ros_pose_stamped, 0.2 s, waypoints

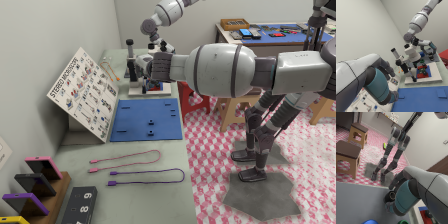R 677 -239 853, 0 0 -100, -89 45 0, 41, tips 22 27 153, 34 88 154, 9 89 154. L 786 238 1025, 21 -37 -91, -45 79 -42, 47, tips 21 -24 153, 34 -92 155, 9 -92 154. Base. Camera 718 980 1478, -3 -76 -65, -100 4 -1
right_pose: {position: {x: 0.6769, y: -0.2388, z: 0.8526}, orientation: {x: -0.526, y: 0.850, z: 0.000, w: 0.002}}
right_gripper: {position: 0.0411}
right_thumb: {thumb_x: 0.0215, thumb_y: 0.0271, thumb_z: 0.1530}
right_index: {index_x: 0.0338, index_y: 0.0885, index_z: 0.1544}
right_middle: {middle_x: 0.0091, middle_y: 0.0887, middle_z: 0.1543}
left_pose: {position: {x: 0.7858, y: 0.2383, z: 1.0251}, orientation: {x: -0.252, y: 0.943, z: -0.210, w: 0.056}}
left_gripper: {position: 0.0471}
left_thumb: {thumb_x: 0.0211, thumb_y: -0.0243, thumb_z: 0.1529}
left_index: {index_x: 0.0340, index_y: -0.0920, index_z: 0.1550}
left_middle: {middle_x: 0.0094, middle_y: -0.0917, middle_z: 0.1544}
base: {forward: 0.0000, left: 0.0000, turn_left: 0.000}

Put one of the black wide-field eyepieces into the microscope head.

right_pose: {position: {x: 0.6776, y: -0.2380, z: 0.8507}, orientation: {x: -0.526, y: 0.850, z: -0.001, w: 0.004}}
right_gripper: {position: 0.0416}
right_thumb: {thumb_x: 0.0217, thumb_y: 0.0270, thumb_z: 0.1530}
right_middle: {middle_x: 0.0091, middle_y: 0.0888, middle_z: 0.1536}
left_pose: {position: {x: 0.7858, y: 0.2383, z: 1.0253}, orientation: {x: -0.252, y: 0.943, z: -0.210, w: 0.056}}
left_thumb: {thumb_x: 0.0210, thumb_y: -0.0244, thumb_z: 0.1529}
left_index: {index_x: 0.0340, index_y: -0.0926, index_z: 0.1550}
base: {forward: 0.0001, left: 0.0000, turn_left: 0.000}
